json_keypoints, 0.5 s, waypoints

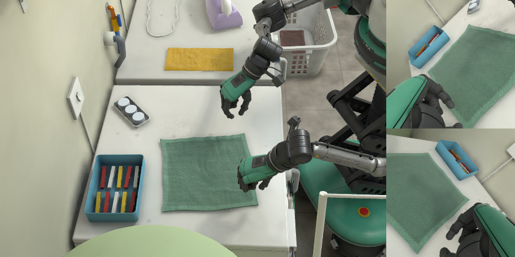R 584 35 83, -1 0 -100, 100 6 -1, 6, tips 16 32 123, 16 61 123, 6 44 73, -10 40 65, -21 39 58. L 635 284 73, 0 0 -100, -86 51 0, 14, tips 15 -26 124, 16 -67 125, 6 -43 74, -10 -40 66, -21 -40 59. Camera 965 990 1166, -17 -65 -74, -95 32 -7
{"right": {"points": [584.7, 35.1, 202.7, 570.9, 34.2, 82.8, 596.5, 35.6, 82.6], "thumb": [15.8, 31.6, 122.5], "index": [16.3, 61.0, 123.1], "middle": [6.3, 43.6, 72.7], "ring": [-9.9, 39.9, 64.7], "little": [-21.4, 39.2, 58.4]}, "left": {"points": [634.6, 283.6, 193.2, 619.8, 292.5, 73.2, 649.3, 274.9, 73.1], "thumb": [15.3, -26.0, 124.0], "index": [15.8, -67.4, 124.9], "middle": [6.2, -43.2, 73.7], "ring": [-9.7, -40.4, 66.0], "little": [-21.1, -39.5, 59.0]}}

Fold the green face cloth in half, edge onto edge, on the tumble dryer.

{"right": {"points": [583.8, 59.3, 167.9, 565.3, 58.2, 47.9, 601.6, 60.4, 47.8], "thumb": [14.3, 24.3, 124.0], "index": [15.4, 69.3, 125.3], "middle": [5.9, 43.8, 74.3], "ring": [-10.1, 40.5, 65.8], "little": [-21.4, 39.2, 60.2]}, "left": {"points": [640.5, 283.4, 172.5, 626.3, 294.5, 52.4, 656.2, 273.1, 52.5], "thumb": [15.2, -24.2, 124.0], "index": [15.5, -68.9, 124.9], "middle": [6.2, -43.5, 74.6], "ring": [-9.7, -40.3, 66.6], "little": [-20.9, -39.6, 59.3]}}
